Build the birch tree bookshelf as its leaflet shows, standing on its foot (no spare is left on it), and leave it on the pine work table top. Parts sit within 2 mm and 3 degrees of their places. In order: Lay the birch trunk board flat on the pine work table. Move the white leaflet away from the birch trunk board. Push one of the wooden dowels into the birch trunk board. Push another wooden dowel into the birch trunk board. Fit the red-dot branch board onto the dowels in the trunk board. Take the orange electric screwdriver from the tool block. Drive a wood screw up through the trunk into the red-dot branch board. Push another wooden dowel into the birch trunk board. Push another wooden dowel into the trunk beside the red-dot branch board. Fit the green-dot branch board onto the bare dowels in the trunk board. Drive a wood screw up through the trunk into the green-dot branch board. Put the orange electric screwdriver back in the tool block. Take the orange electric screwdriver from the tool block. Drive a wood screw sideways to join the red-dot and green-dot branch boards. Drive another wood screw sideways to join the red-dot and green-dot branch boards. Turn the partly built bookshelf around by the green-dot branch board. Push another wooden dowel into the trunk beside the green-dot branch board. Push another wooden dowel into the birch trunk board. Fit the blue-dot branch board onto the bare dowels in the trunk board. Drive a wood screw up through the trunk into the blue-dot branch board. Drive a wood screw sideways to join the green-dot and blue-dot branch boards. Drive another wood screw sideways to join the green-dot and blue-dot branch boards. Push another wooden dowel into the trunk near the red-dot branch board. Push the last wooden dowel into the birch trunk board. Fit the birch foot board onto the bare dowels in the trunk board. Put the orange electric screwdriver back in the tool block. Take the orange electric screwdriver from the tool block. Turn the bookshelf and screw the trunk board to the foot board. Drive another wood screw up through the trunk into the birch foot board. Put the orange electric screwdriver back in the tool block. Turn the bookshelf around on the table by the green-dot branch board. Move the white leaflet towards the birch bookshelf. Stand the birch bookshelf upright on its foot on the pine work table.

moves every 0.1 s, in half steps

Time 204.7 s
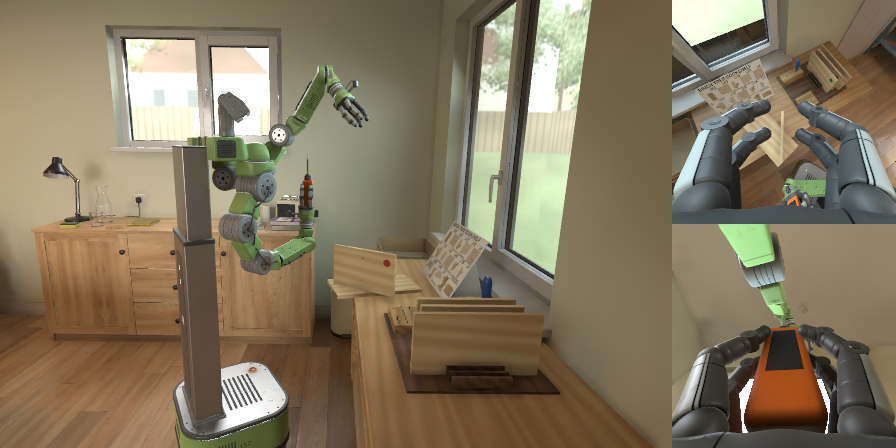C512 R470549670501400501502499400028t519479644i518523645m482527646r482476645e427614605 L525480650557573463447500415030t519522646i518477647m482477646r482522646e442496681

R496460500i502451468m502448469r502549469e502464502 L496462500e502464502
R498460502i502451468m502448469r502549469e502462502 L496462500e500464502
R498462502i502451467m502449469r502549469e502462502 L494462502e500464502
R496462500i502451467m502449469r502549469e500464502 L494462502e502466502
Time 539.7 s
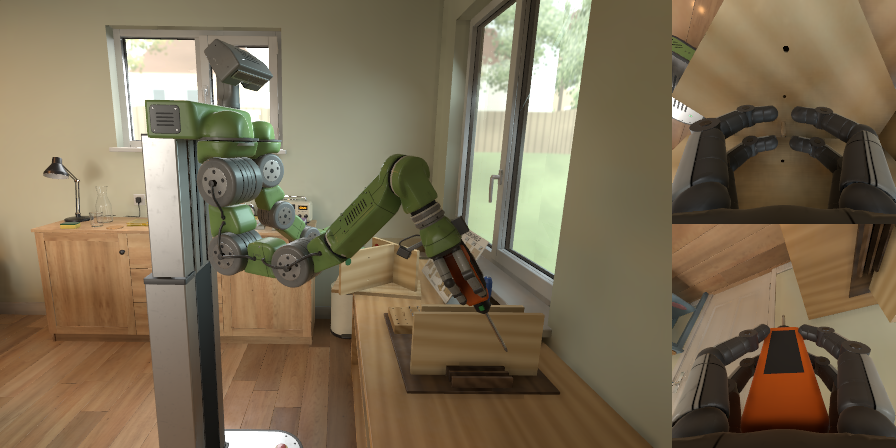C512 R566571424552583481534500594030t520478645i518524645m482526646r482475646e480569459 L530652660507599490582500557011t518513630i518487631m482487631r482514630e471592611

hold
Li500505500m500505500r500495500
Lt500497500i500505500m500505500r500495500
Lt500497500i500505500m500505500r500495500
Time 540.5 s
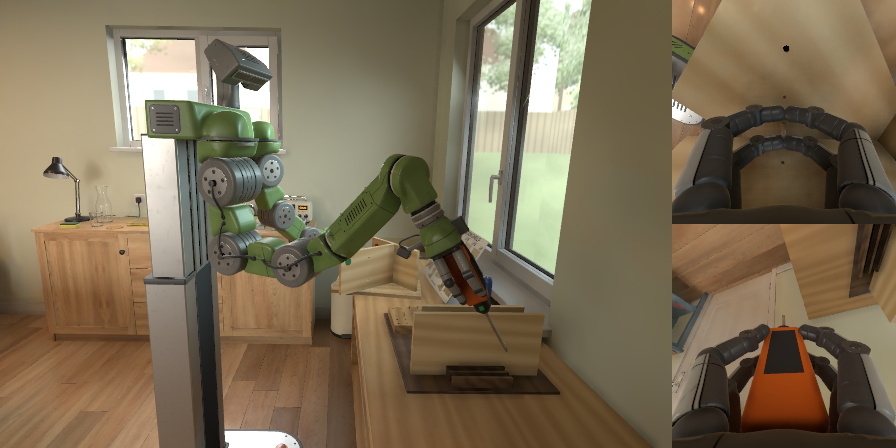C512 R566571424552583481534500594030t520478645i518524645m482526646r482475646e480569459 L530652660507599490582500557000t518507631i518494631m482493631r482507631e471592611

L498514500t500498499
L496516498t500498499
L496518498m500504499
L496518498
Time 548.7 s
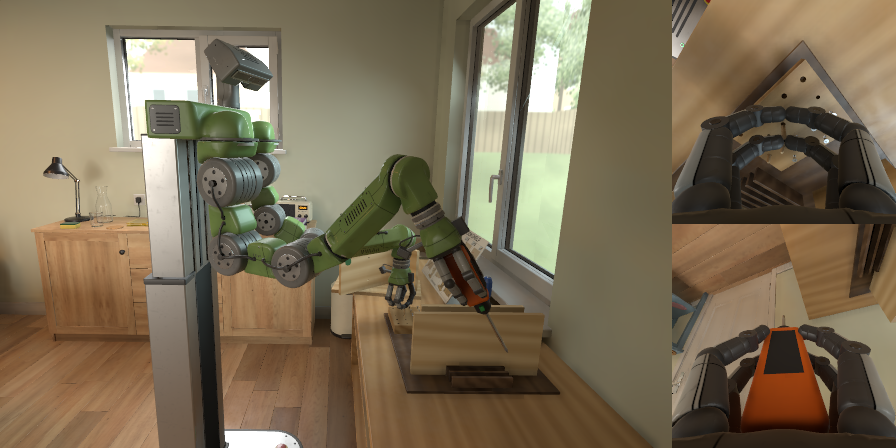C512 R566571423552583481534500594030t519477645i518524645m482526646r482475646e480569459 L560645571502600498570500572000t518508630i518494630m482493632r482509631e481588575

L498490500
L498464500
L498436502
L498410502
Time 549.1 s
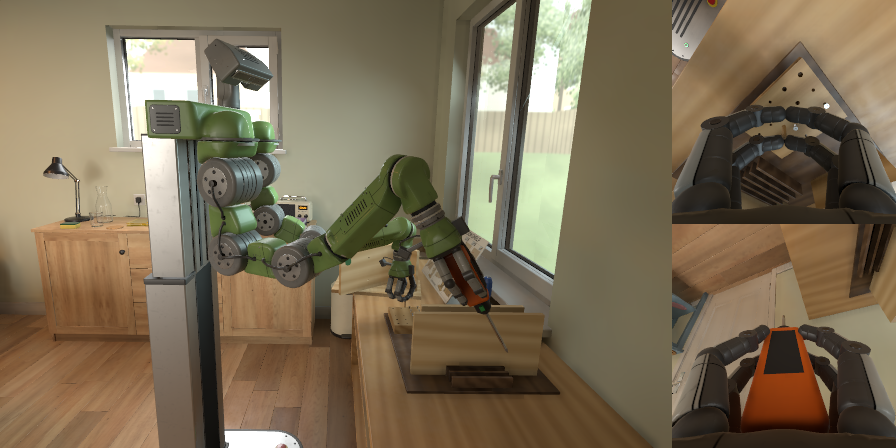C512 R566571423552583481534500594030t519477645i518524645m482526646r482475646e480569459 L560636571503600498570500572000t518508630i518494630m482493632r482509631e482586575

L498396502
L498388502
L498388502
L498390506
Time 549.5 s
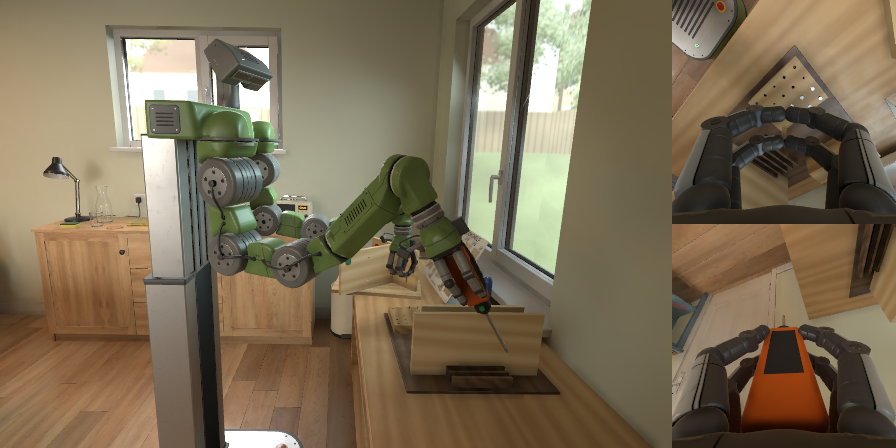C512 R566571423552583481534500594030t519477645i518524645m482526646r482475646e480569459 L560613571503600498570500572000t518508630i518494630m482493631r482509631e484576575

L498400516
L500422540
L500448564
L500474590
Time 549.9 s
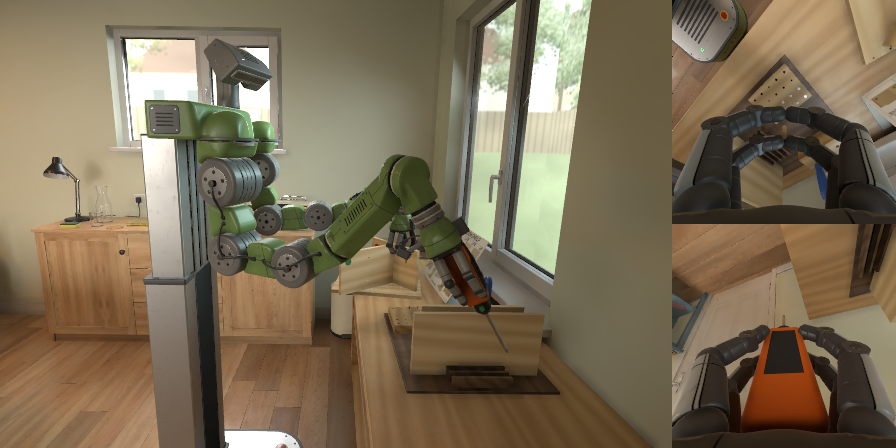C512 R566571423552583481534500594030t519477645i518524645m482526646r482475646e480569459 L560599578503600497570500572000t518508630i518494630m482493631r482509631e486564578

L498490606
L494498612500502500500
L488498612
L482498612
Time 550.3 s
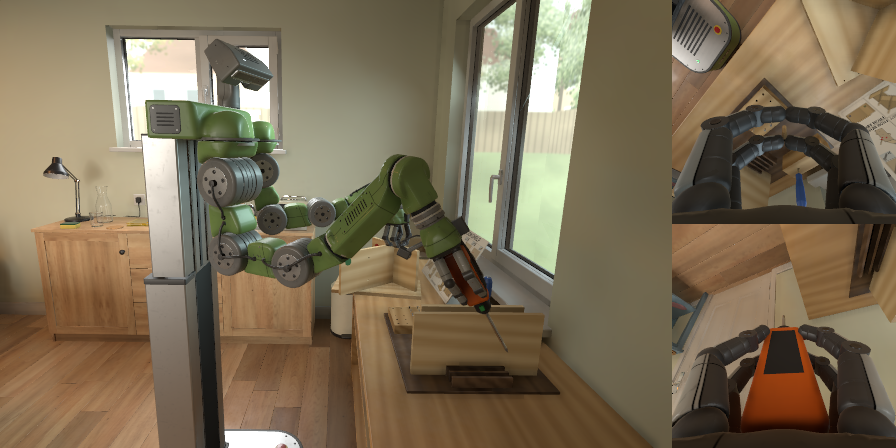C512 R566571424552583481534500594030t519477645i518524645m482526646r482475646e480569459 L559598604502600497570501571000t518508630i518494630m482493631r482509631e487563588

L478498610
L472498608
L466498608
L462498606
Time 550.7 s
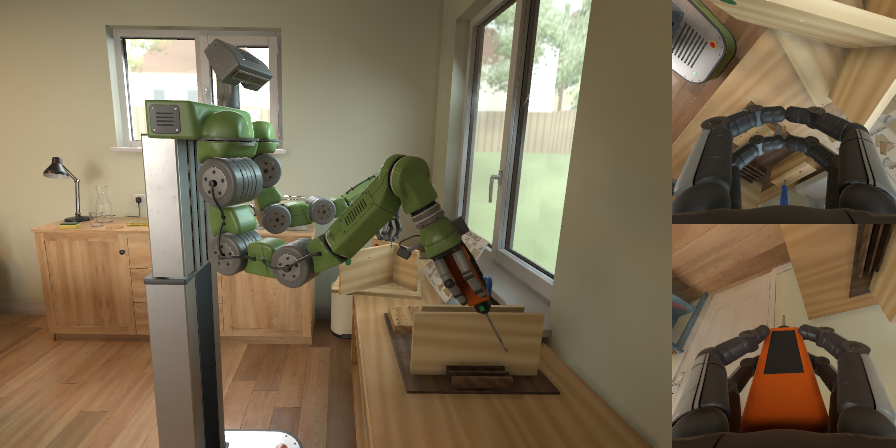C512 R566571424552583481534500594030t519477645i518524645m482526646r482475646e480569459 L553598627502600497570501571000t518508630i518494630m482493631r482509631e486563598

L458498604
L454498600
L448498598
L442498596
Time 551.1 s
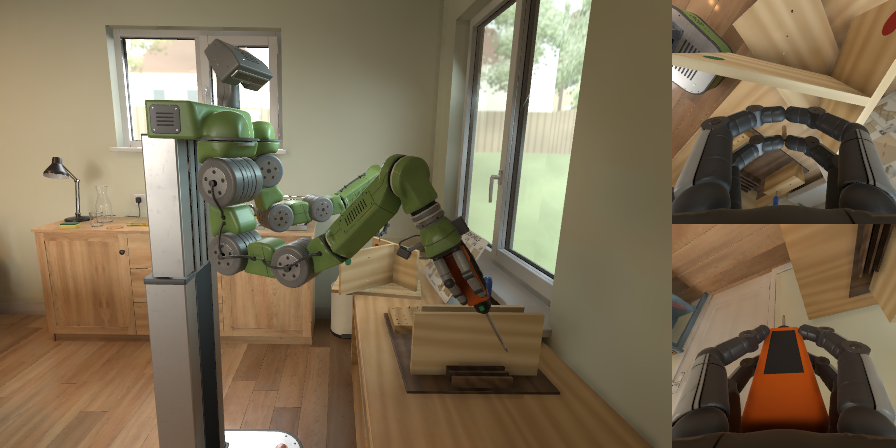C512 R566571424552583481534500594030t519477645i518524645m482526646r482475646e480569459 L543598648503600497570501571000t518508630i518494630m482493631r482509631e483563607

L440496594
L434498592502502500500
L430498588
L426498584
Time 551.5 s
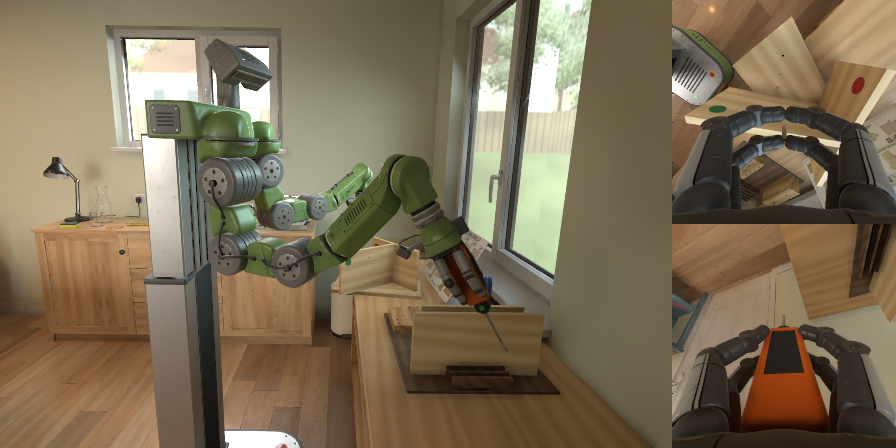C512 R566571424552583481534500594030t519477645i518524645m482526646r482475646e480569459 L529598667503600497571500570000t518508630i518494630m482493631r482509631e478562616

L428502578
L434516568
L446536552
L466564532
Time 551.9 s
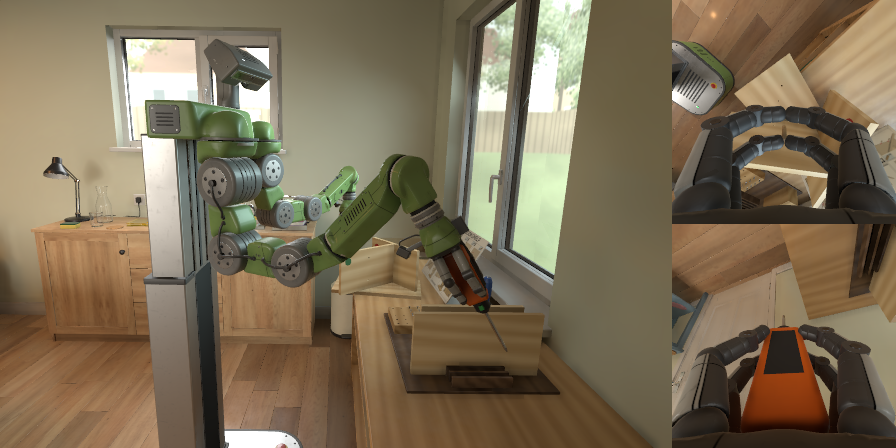C512 R566571424552583481534500594030t519477645i518524645m482526646r482475646e480569459 L517604681503600497571500570000t518508630i518494630m482493631r482509631e473566624

L482586514
L492602502
L498608498
L498610498
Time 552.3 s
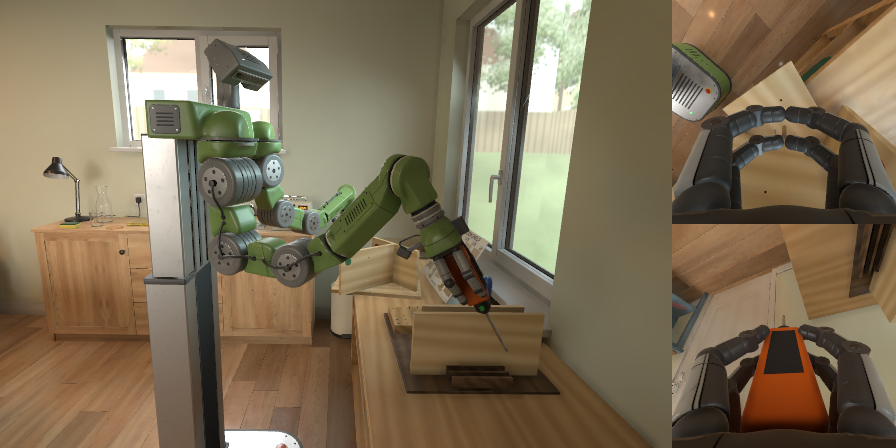C512 R566571424552583481534500594030t519477645i518524645m482526646r482475646e480569459 L516623682502600497571501570000t518508630i518494630m482493631r482509631e471579623

L498608498
L498602498
L500590498
L500564498
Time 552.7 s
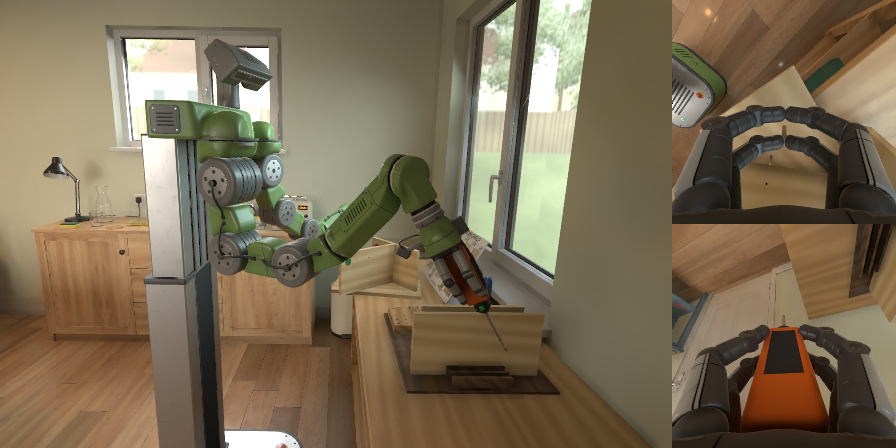C512 R566571424552583481534500594030t519477645i518524645m482526646r482475646e480569459 L516644682502600497571501570000t518508630i518494630m482493631r482509631e469587621

L500542496
L500518498
hold
hold
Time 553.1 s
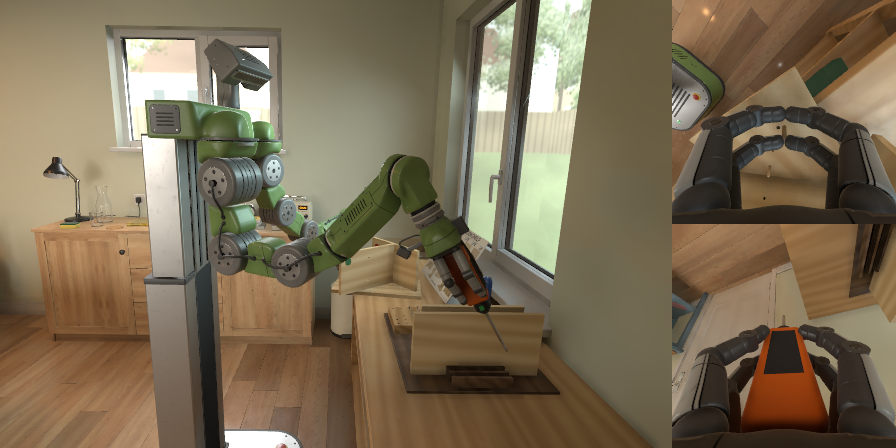C512 R566571424552583481534500594030t519477645i518524645m482526646r482475646e480569459 L516650682502600497571500570000t518508630i518494630m482493631r482509631e469588621

hold
hold
L498498498
L500498496
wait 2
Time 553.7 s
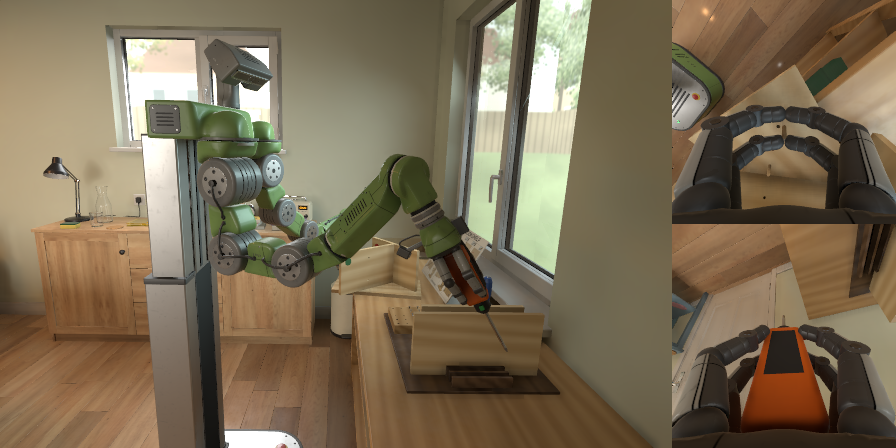C512 R566571424552583481534500594030t519477645i518524645m482526646r482475646e480569459 L516650681503600498571500570000t518508630i518494630m482493631r482509631e469588620

hold
L496498496
L496500492
L498500488
L498502488
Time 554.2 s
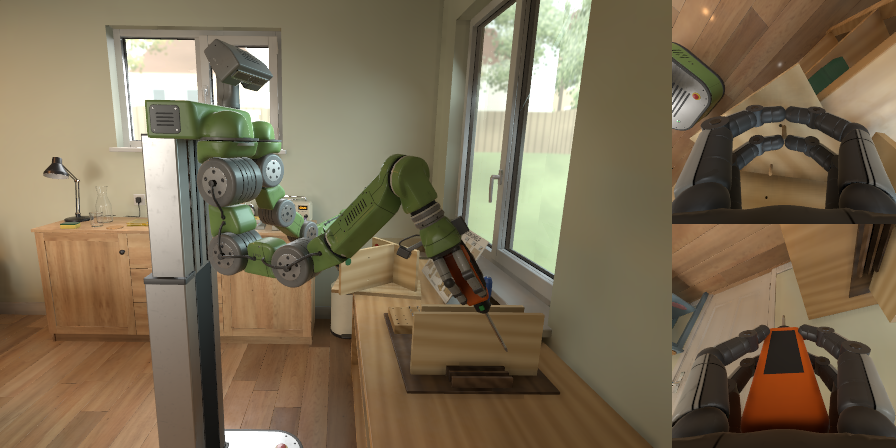C512 R566571424552583481534500594030t519477645i518524645m482526646r482475646e480569459 L516650680502600497571500570000t518508630i518494630m482493631r482509631e469589619

L498502490
L498504492
L498504494
L498506498
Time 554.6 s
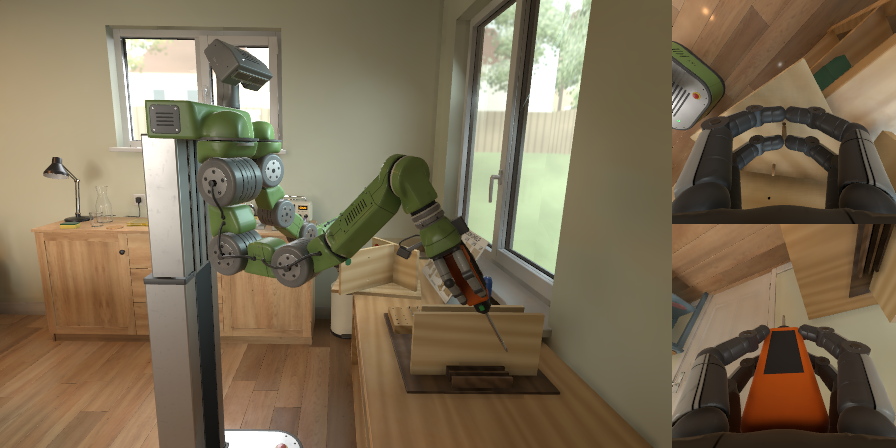C512 R566571424552583481534500594030t519477645i518524645m482526646r482475646e480569459 L516651678503600498571500570000t518508630i518494630m482493631r482509631e468590618

L498506500
L496504500
L496504498
L498504498
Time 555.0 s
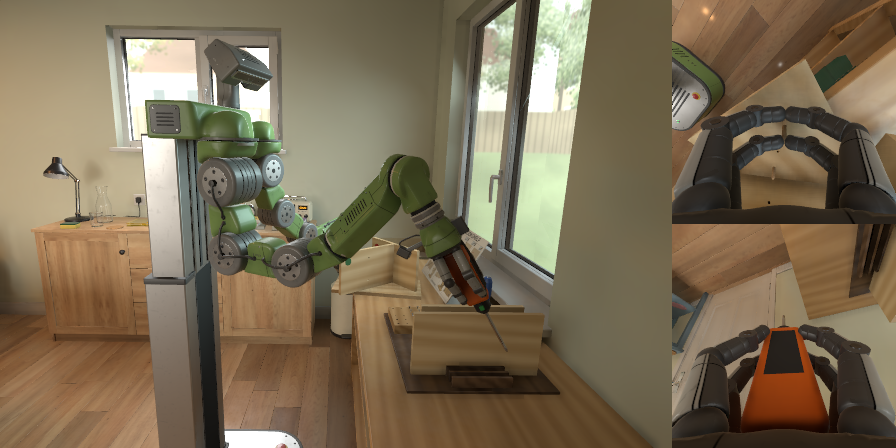C512 R566571424552583481534500594030t519477645i518524645m482526646r482475646e480569459 L516652678502600497571500570000t518508630i518494630m482493631r482509631e468590618

hold
hold
hold
L498502500
hold
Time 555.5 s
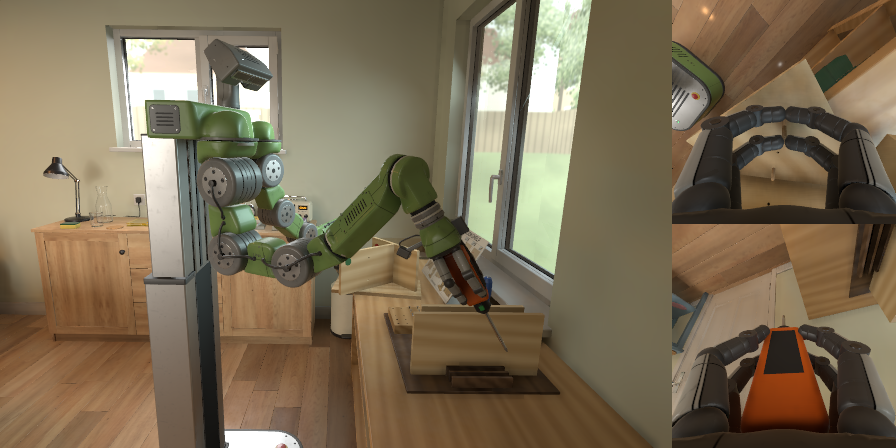C512 R566571424552583481534500594030t519477645i518524645m482526646r482475646e480569459 L516653678503600497571500570000t518508630i518494630m482493631r482509631e468590618

L498502498
L498502498
Lt500501500i500499499m500502498r500498498
Lt500504500i500495500m500497499r500502499
Lt500506501i500492501m500493500r500505500
Lm500492500r500505500
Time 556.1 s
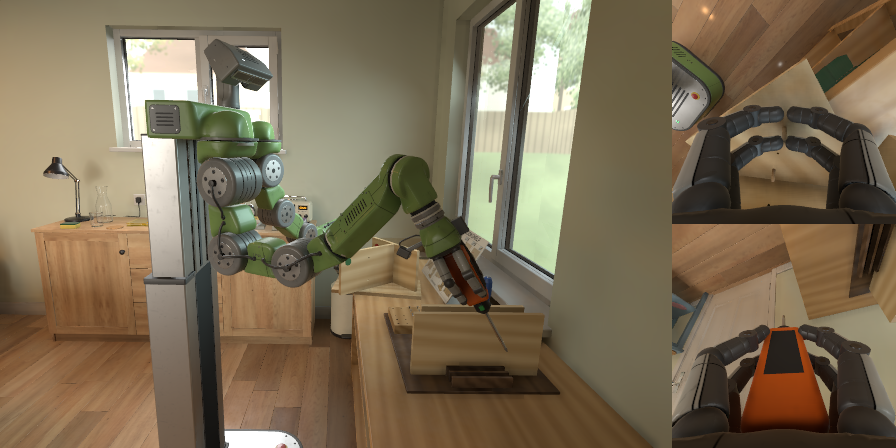C512 R566571424552583481534500594030t519477645i518524645m482526646r482475646e480569459 L516653678503600497571500570005t518511630i518491630m482491630r482511630e468590618

L498498500m500495500r500505500
Li500498500m500498500r500502500
Lt500501500
Li500499500
L498494500
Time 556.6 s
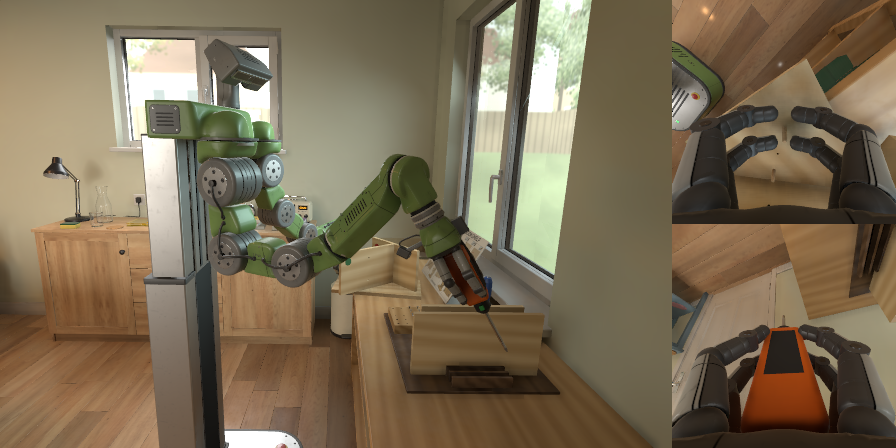C512 R566571424552583481534500594030t519477645i518524645m482526646r482475646e480569459 L516653678502600497571500570012t518514631i518486631m482486630r482515631e468590618

L500490498
L500490498
L500490498
L500492500
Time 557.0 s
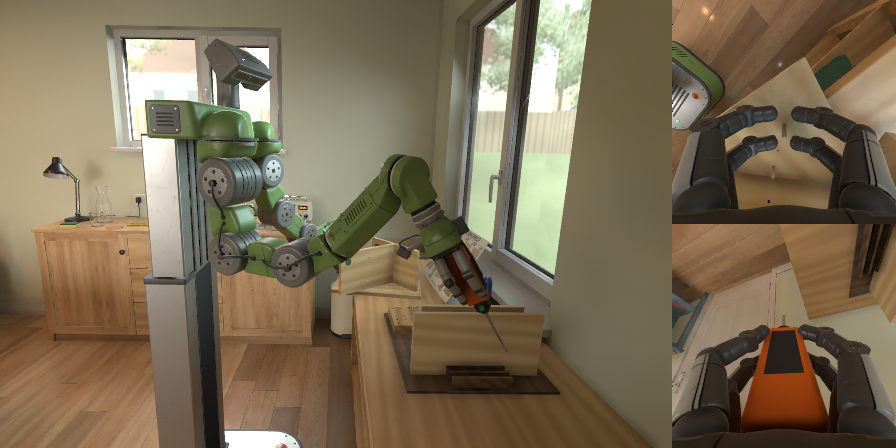C512 R566571424552583481534500594030t519477645i518524645m482526646r482475646e480569459 L516652678503600498571500570013t518514631i518486631m482486630r482515631e468590618

L498494500
L498496498
hold
hold
L498498500t500497500i500503500m500503500r500497500
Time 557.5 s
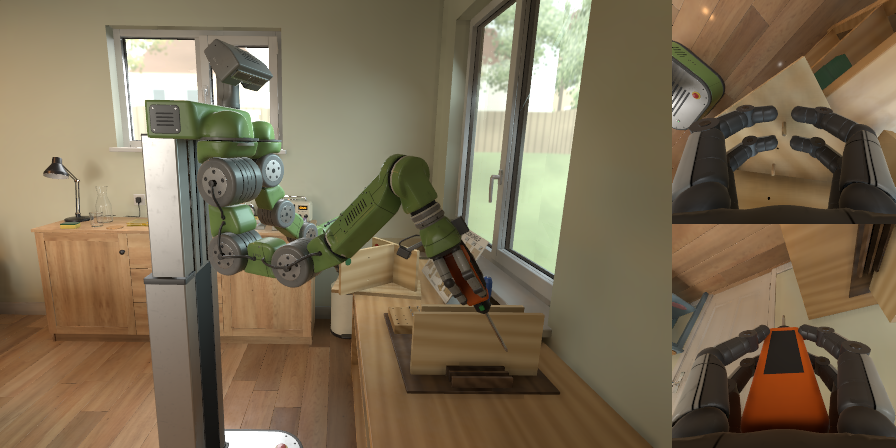C512 R566571424552583481534500594030t519477645i518524645m482526646r482475646e480569459 L516651678503600497571500570013t518514631i518486631m482486630r482515631e468590618

Lt500495500i500505500m500505500r500495500
Lt500495500i500505500r500495500
Lt500496500i500505500m500505500r500495500
Lt500496500i500505500m500505500r500495500
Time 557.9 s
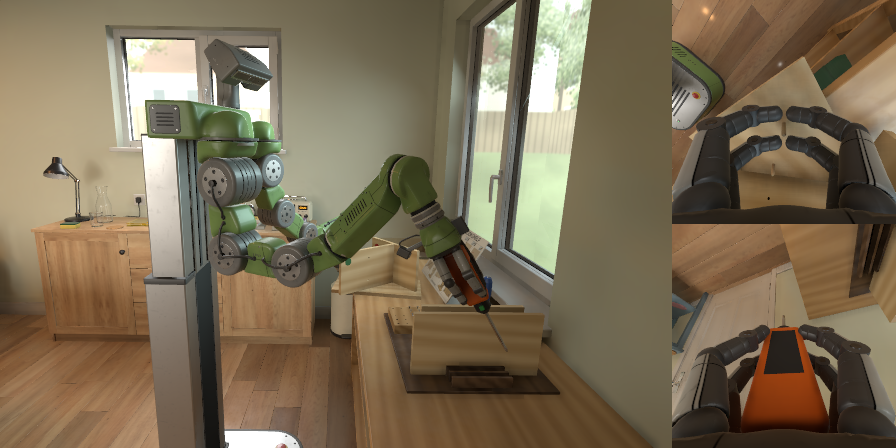C512 R566571424552583481534500594030t519477645i518524645m482526646r482475646e480569459 L516651678502600497571500570002t518509631i518491631m482491631r482509631e468590618

Lt500496500i500505500m500505500r500495500
Lt500496500i500504500m500504500r500495500
L498502500t500498498i500504498m500504498r500496498
L498508500t500498498i500505497r500496497
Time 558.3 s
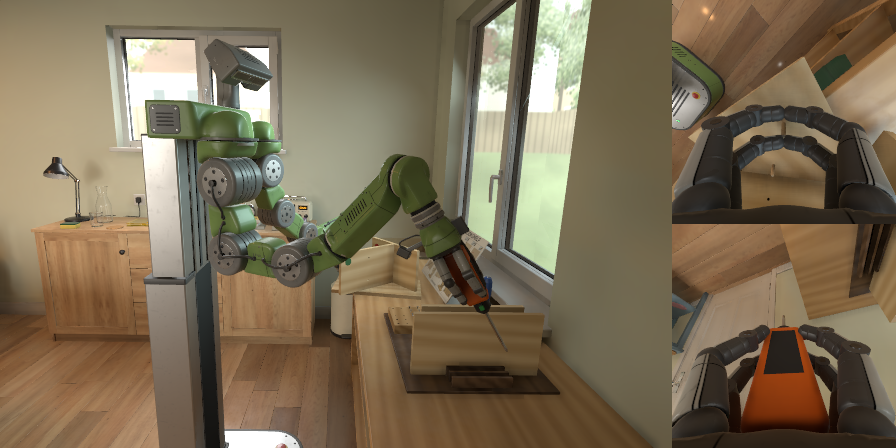C512 R566571424552583481534500594030t519477645i518524645m482526646r482475646e480569459 L516652678502600497571500570000t519506631i518494631m482494631r482506631e468590618

L498512498t500498498m500505497r500495497
L498512498r500496498
L498514498
L498516498m500504499
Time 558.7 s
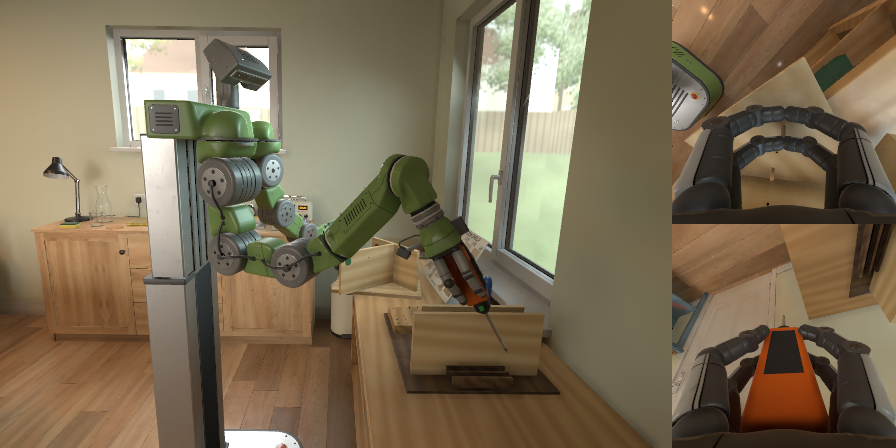C512 R565571424552583481534500594030t519477645i518524645m482526646r482475646e480569459 L516653678503600498571500570000t519507631i518494631m482494630r482506630e468590618

L498516498
L496518498m500503499r500497499
L496518498
Lt500498499
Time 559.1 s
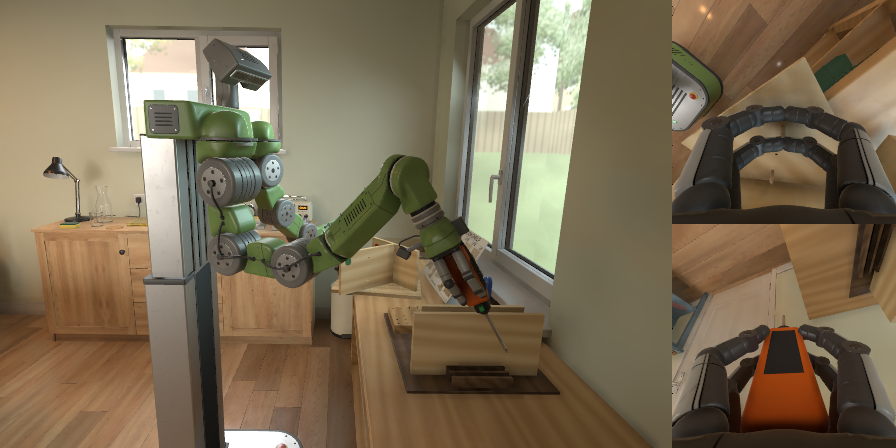C512 R565571423552583481534500594030t519477645i518524645m482526646r482475646e480569459 L516654679503600498571499570000t519507631i518494631m482494628r482506628e468590618

Li500503498r500498500
hold
L496514498t500499499m500503501
hold
Lm500502501
Lr500498501
L496510498
L496496498r500499501
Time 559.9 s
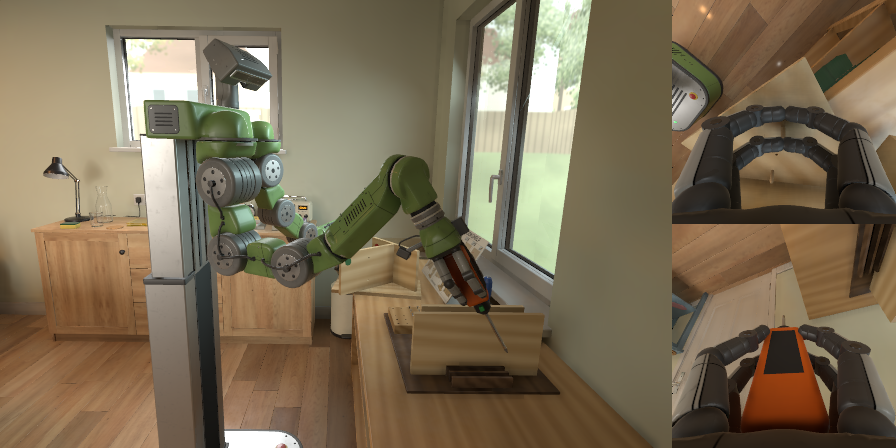C512 R566571423552583481534500594030t519477645i518524645m482526646r482475646e480569459 L516654678503600498571499570000t518507631i518494631m482494628r482506628e468590618

L496478498
L496456500
L496434502r500498499
L492418504
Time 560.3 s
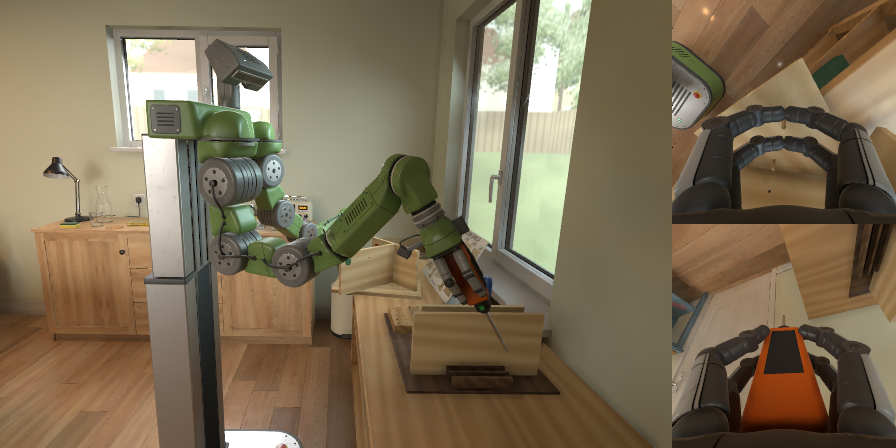C512 R566571424552583481534500594030t519477645i518524645m482526646r482475646e480569459 L516646679503600498571500570000t518507631i518494631m482494630r482507630e468589618

L492406506
L490396508i500502498
L490388512
L490386512
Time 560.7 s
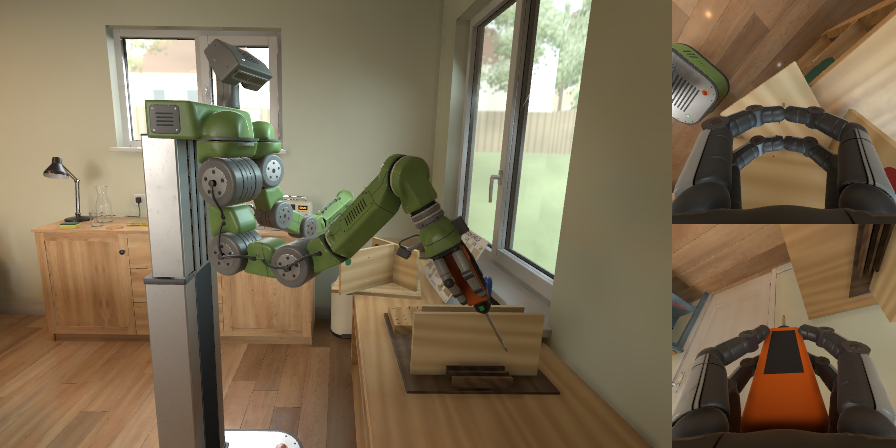C512 R566571424552583481534500594030t519477645i518524645m482526646r482475646e480569459 L514625680503600498571499570000t518507631i518494630m482494630r482507630e469582621

L490388510t500499499
L488394510
L490406508
L492430506
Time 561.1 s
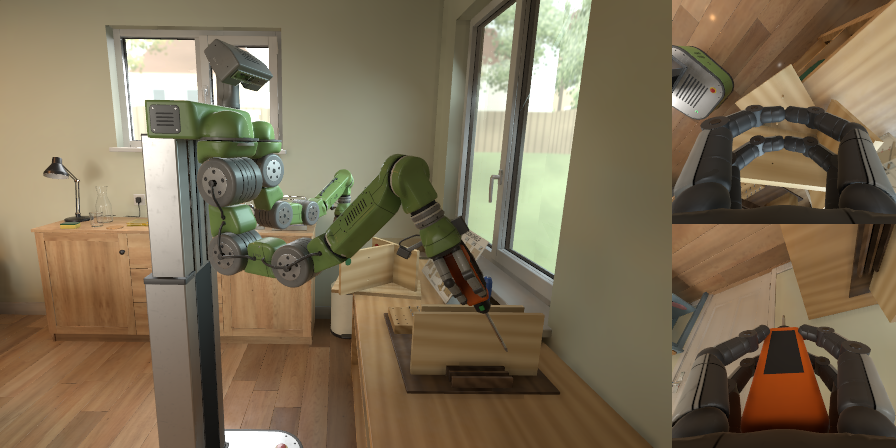C512 R566571424552583481534500594030t519477645i518524645m482526646r482475646e480569459 L512604683503600498571499570000t518507630i518494630m482494630r482507630e470568624

L494456504
L496478502
hold
hold
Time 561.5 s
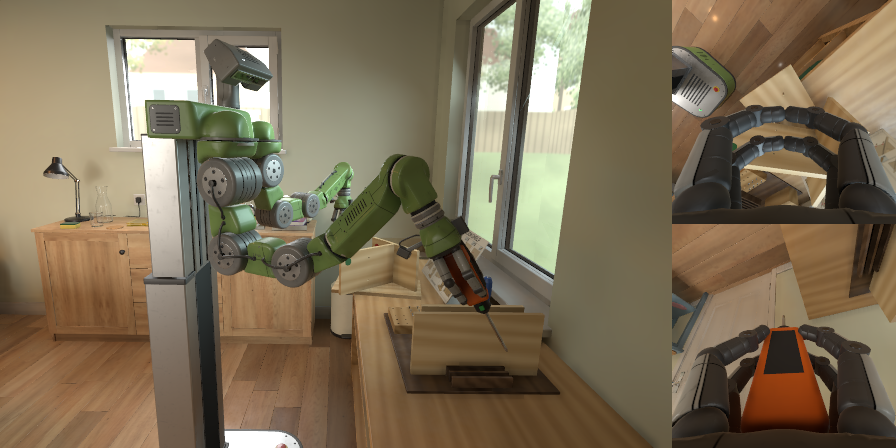C512 R566571424552583481534500594030t519477645i518524645m482526646r482475646e480569459 L512598683503600497571500570000t518507630i518494630m482494630r482507630e470563625

L498498498
Lt500499500i500502500m500501500r500498500
Lt500508507i500491509m500491509r500509509
Lt500533518i500467519m500467519r500533519
Rm500450472 Lt500553518i500443518m500444518r500555518
Lt500554509i500442508m500445508r500555508
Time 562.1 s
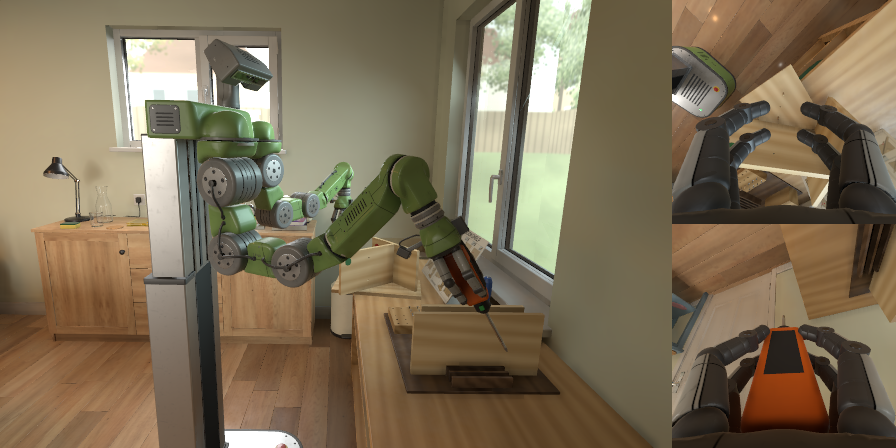C512 R566571424552583481534500594030t519477645i518524645m482526646r482475646e480569459 L512598683502600497571500570033t519525644i518477644m482476644r482524644e470563625

Lt500538499i500462499
Li500481496m500480496r500520496
Lt500508498
hold
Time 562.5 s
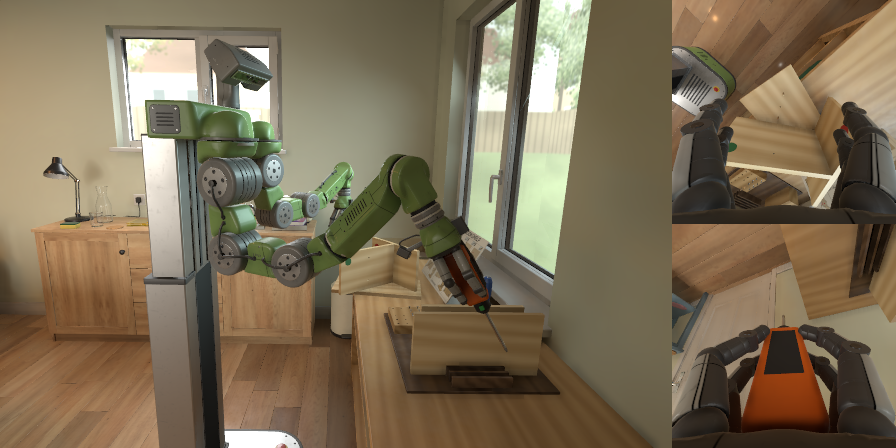C512 R566571424552583481534500594030t519477645i518524645m482526646r482475646e480569459 L512598683502600497571500570126t519574647i518427647m482427647r482573647e470563625

Lt500500499i500499499
Lt500499500
B503495500
Lm500501500 B509486500
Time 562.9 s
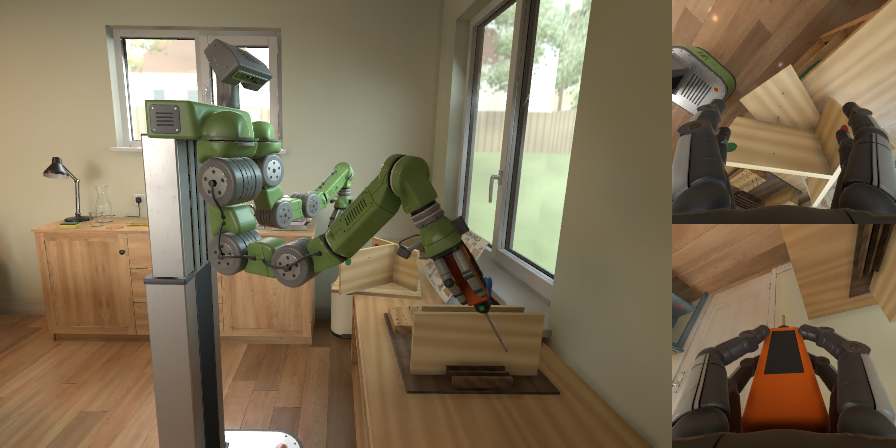C512 R566570424552583481534500594030t519477645i518524645m482526646r482475646e480569459 L512598683503600497571500570126t519574646i518426647m482425647r482575647e470563624

B518473500
B525463500
B531454500
B534450500
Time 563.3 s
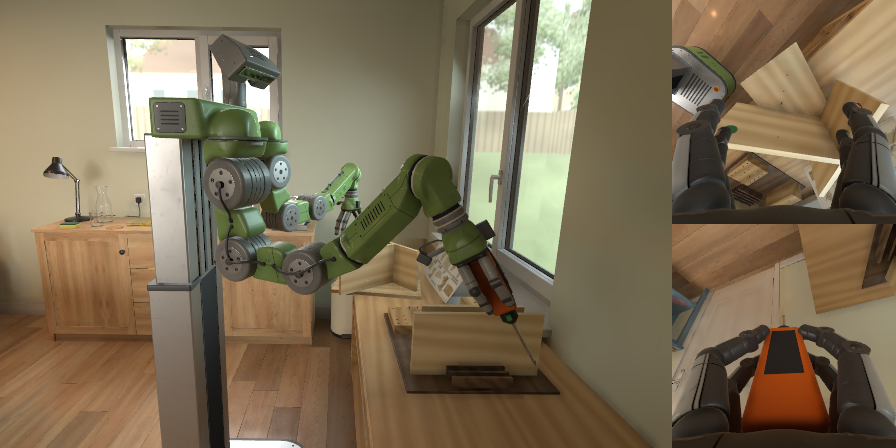C512 R575571409552583481534500594030t519477645i518524645m482526646r482475646e490569444 L522598668503600497571500570126t519574647i518426647m482427647r482575647e480562610

B534449500
B531453500
B527460500
B520470500
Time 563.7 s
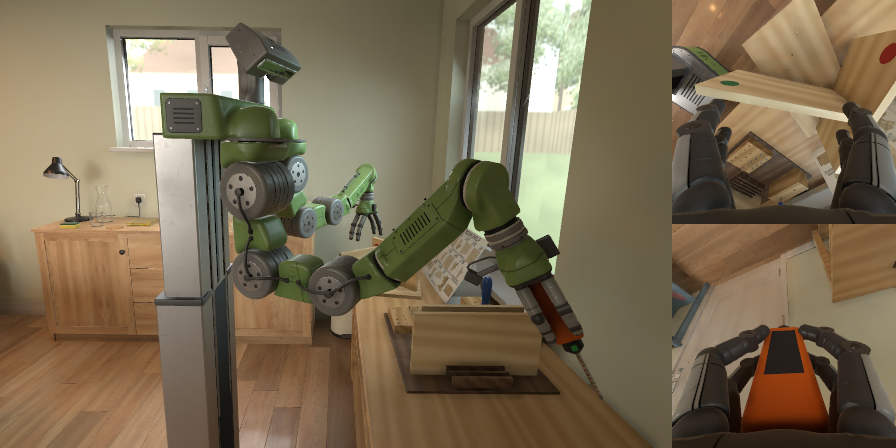C512 R590571388552584481534500594030t519477645i518524645m482526646r482475646e503569425 L536598647502600498571500570126t519574647i518426647m482426647r482575647e493563590

B512482500
hold
hold
hold
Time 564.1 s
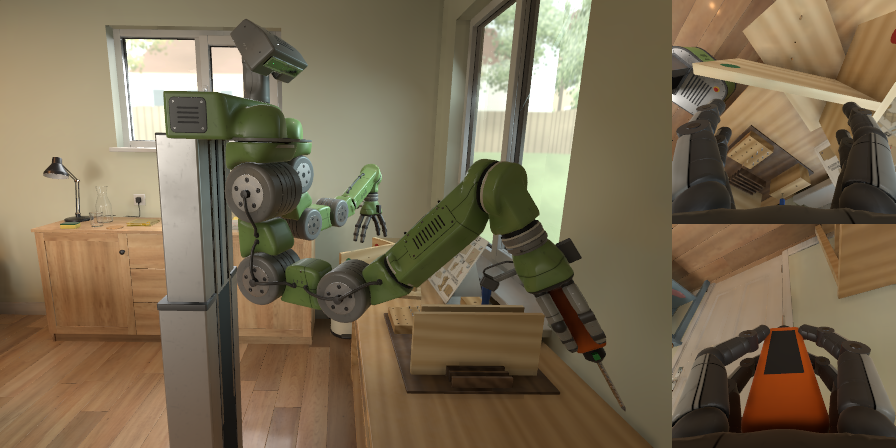C512 R592571383552584481534500594030t519477645i518524645m482526646r482475646e506569420 L539598643502600498571500570126t519574647i518426647m482426647r482575647e496563586

hold
hold
hold
hold
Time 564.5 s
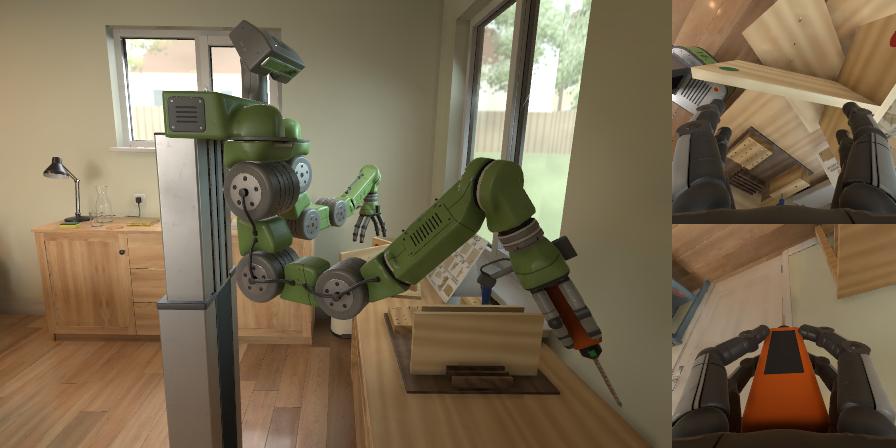C512 R592571385552583481534500594030t519477645i518524645m482526646r482475646e506569420 L538598644502600497571500570126t519574647i518426647m482426647r482575647e496563586

hold
hold
hold
L514502478500496500500t500498500i500502500m500501500r500498500
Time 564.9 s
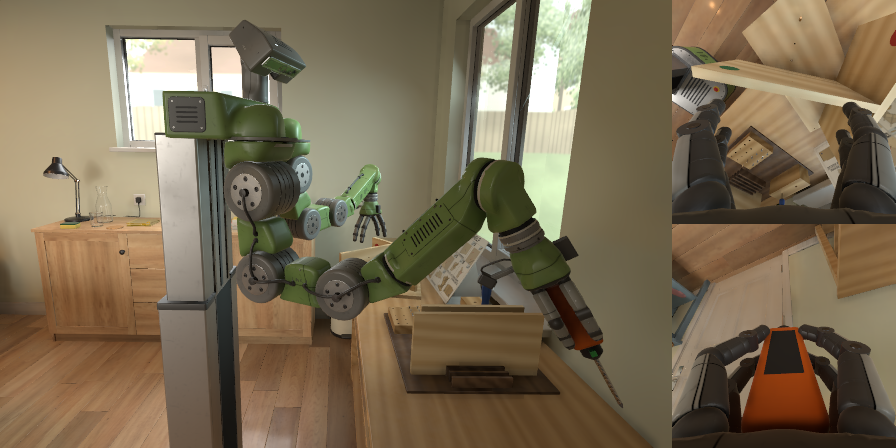C512 R592571385552583481534500594030t519477645i518524645m482526646r482475646e506569420 L538598644503600497571500570126t519574647i518426647m482426647r482575647e496563586

L536504452500490500500t500493500i500507500m500507500r500492500
L552508430500484502500t500488500i500512500m500512500r500488500
L560508418500482502500t500489500i500512500m500511500r500489500
L564510414500482500500t500491500i500511500m500510500r500490500
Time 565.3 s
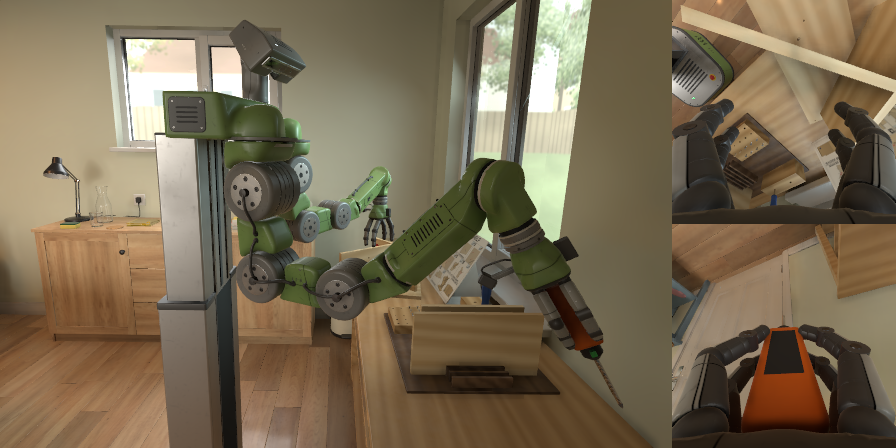C512 R592571385552583481534500594030t519477645i518524645m482526646r482475646e506569420 L548600631502600498564500577110t519563647i518437647m482437647r482563647e499564578

L564510414500482500500t500494500i500511500m500510500r500489500
L564508414500482500500t500496500i500511500m500511500r500489500
L564506414498484500500t500495500i500511500m500510500r500490500
L564504412498484500500t500494500i500511500m500511500r500489500
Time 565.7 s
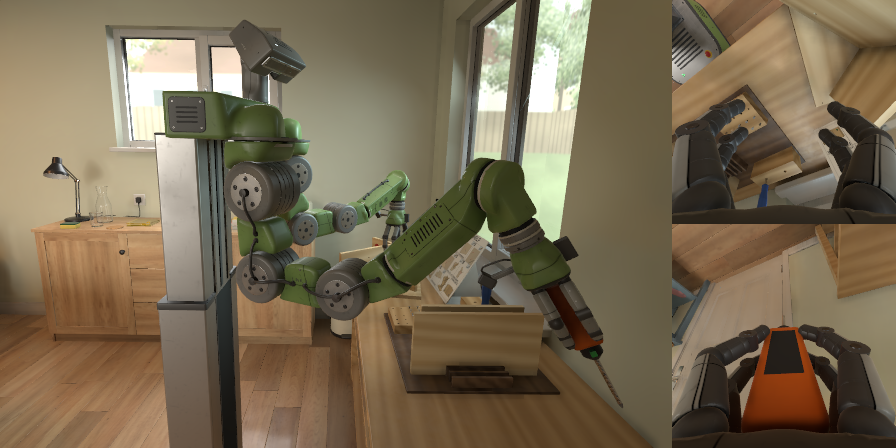C512 R592571385552583481534500594030t519477645i518524645m482526646r482475646e506569420 L563602613502600499553500585090t519556647i518450647m482449647r482551647e504564569

L564502410500484500500t500492500i500512500m500511500r500489500
L560498408500484500500t500492500i500512500m500511500r500489500
L556496408498484500500t500491500i500512500m500511500r500489500
L554494406498484500500t500491500i500512500m500512500r500488500
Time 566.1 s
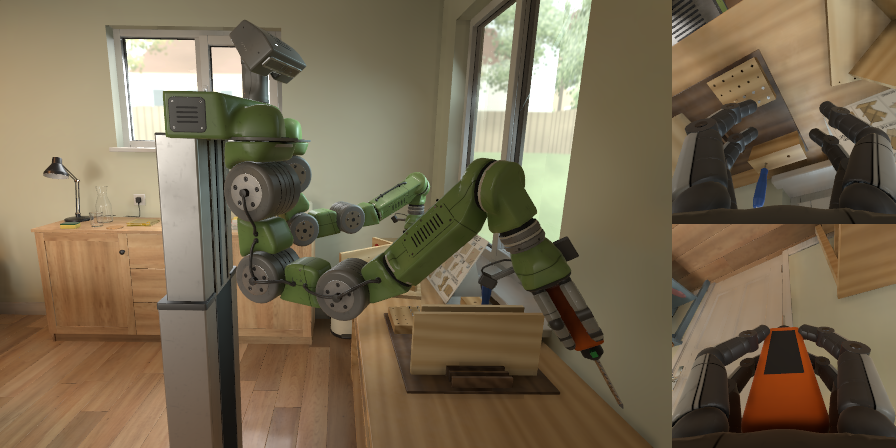C512 R592571384552583481534500594030t519477645i518524645m482526646r482475646e506569420 L576602594501600499542501591067t519546647i518463647m482461647r482539647e510562561

L550494404500484500500t500491500i500512500m500512500r500488500
L546494402500484500500t500490500i500512500m500513500r500487500
L544494402500486498500t500488500i500506500m500506500r500494500
L542494400500486498500t500488500i500505500m500506500r500494500
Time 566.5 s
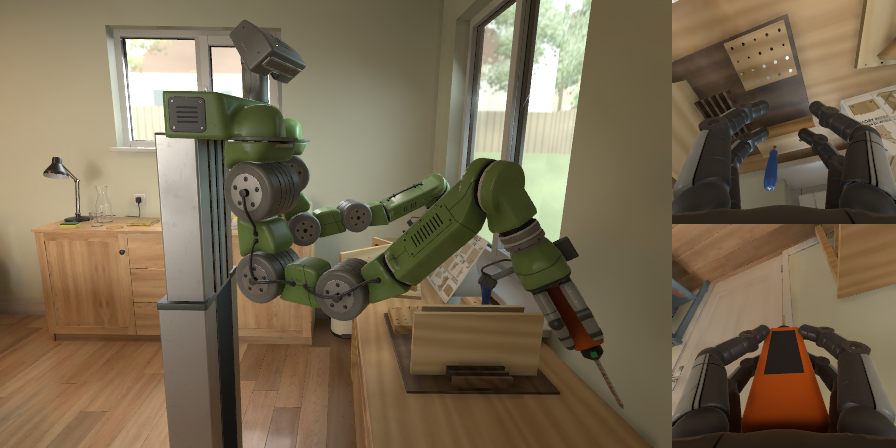C512 R592571384552583481534500594030t519477645i518524645m482526646r482475646e506569420 L587601574501600500532500595042t519534647i518476647m482475647r482525647e515559553

L538496398498486500500t500487500m500504500r500496500
L538496398498486500500t500494498i500512497m500513497r500487497
Re502500500 L538500398500486500500t500498500i500501500m500502500r500498500e530472458
L538504400500486500500t500498500e534480458
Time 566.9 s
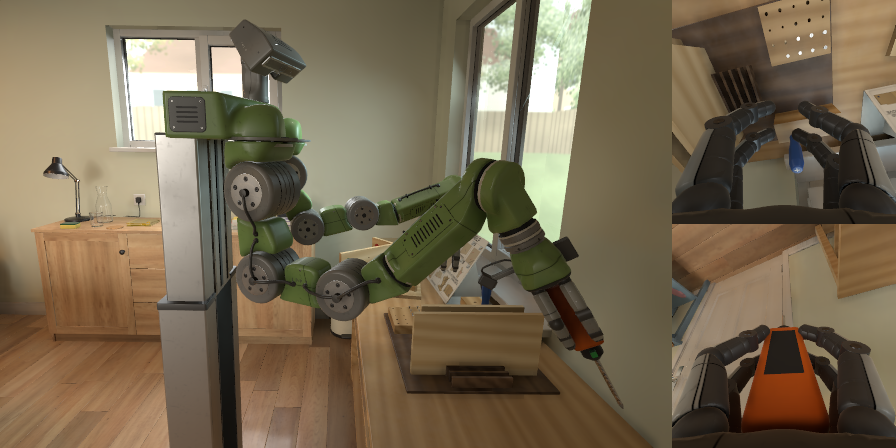C512 R592571384552583481534500594030t519477645i518524645m482526646r482475646e506569420 L595601554500600500523500597025t519523646i518482646m482482646r482518646e521554544

L538506400498486498500m500496501r500504501e538486458
L540510400498488498500e536492456
Re504496498 L540510402500488498500e542494454
L540516402500486498500
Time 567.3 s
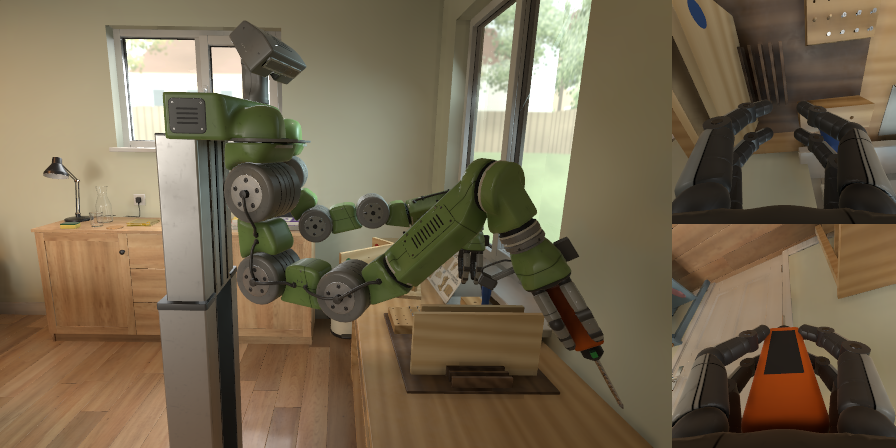C512 R592571384552583481534500594030t519477645i518524645m482526646r482475646e506569420 L605603530500600500512500599026t519521647i518479647m482479647r482521647e529552534

L540516404500486498500
L536518408500488498500
L532518418498488498500
L524514440498490498500
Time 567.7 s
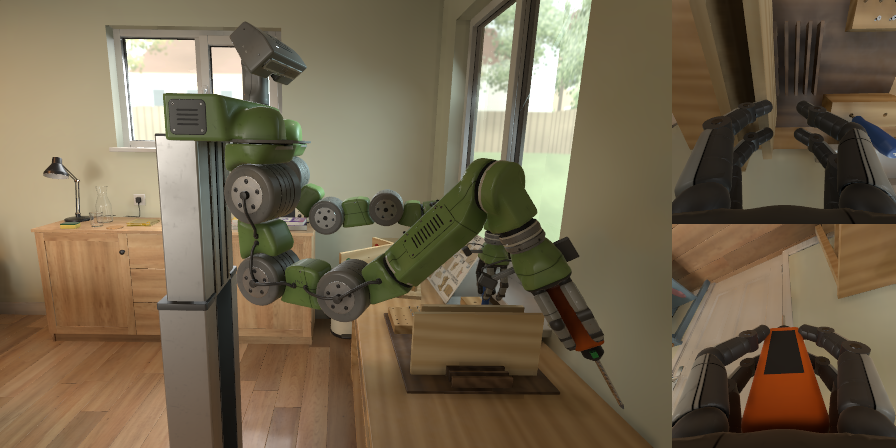C512 R592571384552583481534500594030t519477645i518524645m482526646r482475646e506569420 L614608511499600500502500600026t519521647i518479647m482479647r482521647e538547524

L516506464
L506502484
hold
hold
